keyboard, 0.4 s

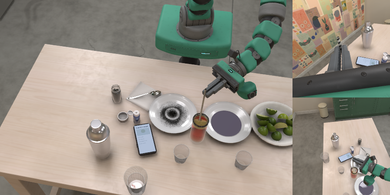R 207 889 676, -79 21 -58, -60 0 80, 5. Camera 2153, 0 80 59, 100 0 0

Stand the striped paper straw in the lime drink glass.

> d9 f7 s9 k1 j1
